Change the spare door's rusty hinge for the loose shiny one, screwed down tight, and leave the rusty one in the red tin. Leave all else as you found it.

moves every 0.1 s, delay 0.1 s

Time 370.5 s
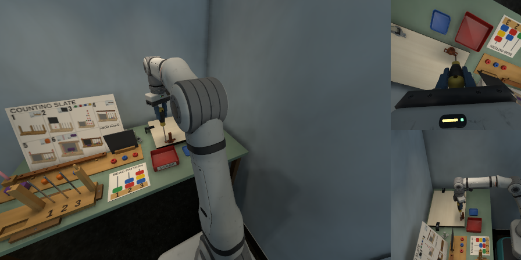C535 R458585395499600500454499411031e500531312

R499504500501442501500
R499504501500442501500
R499504500500441501500
R499504500501441501500
R500504500501442501500
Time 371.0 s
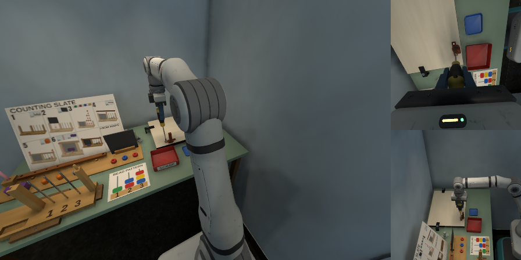C535 R458585395499600499553499415031e500531312

R500504500500442501500
R500504501500442501500
R500504500500442501500
R500503500500445500500
R500498500500464500500
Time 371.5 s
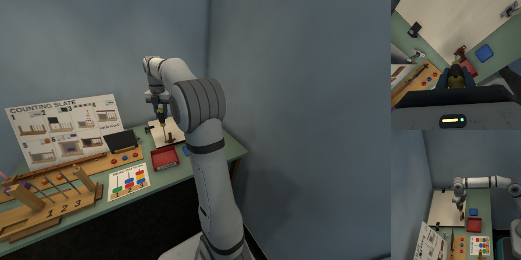C535 R459585395500600498600500492031e499531313

R500494501500489500500
R500493501500520500500
R500495501500545500500
R501498501500556500500
R502499502500558499500
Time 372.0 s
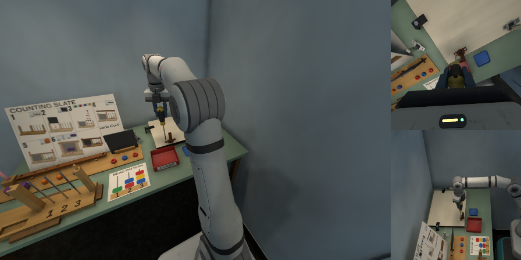C535 R459583395500600498600500491031e499532313

R503499503500558499500
R503499504500558499500
R504498505500558500500
R504499505500558500500
R505499505500558499500
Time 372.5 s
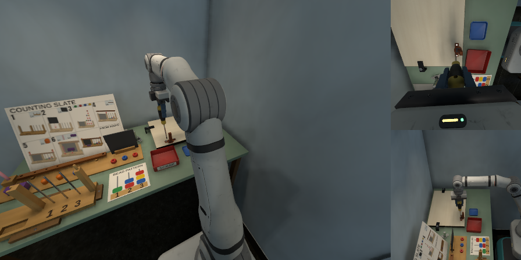C535 R460583397499600499541500409031e500532314

R505499504500558499500
R506499505500558499500
R507499504500558500500
R507499503500558500500
R507499502500557500500
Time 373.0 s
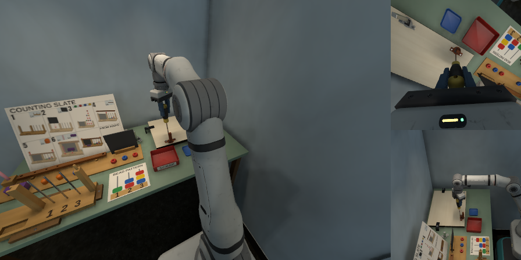C535 R463583400499600501433499426031e501532314

R507500502500557499500
R507501502500558499500
R507501501500558499500
R507500500500558500500
R506500500500558500500
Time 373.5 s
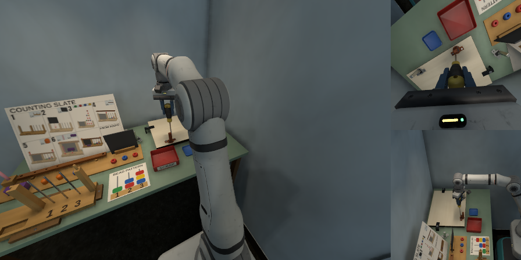C535 R467583401500600501401500511031e502532314

R506500499500558500500
R505501499500558499500
R504500499500558499500
R502500500500558499500
R501500500500558500500
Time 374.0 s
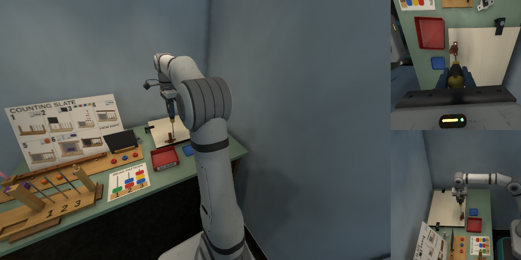C535 R470583400502600500471500596031e503531314

R500500499501558500500
R500500499501558499500
R500502499500558499500
R500506500500554500500
R500509500500535500500
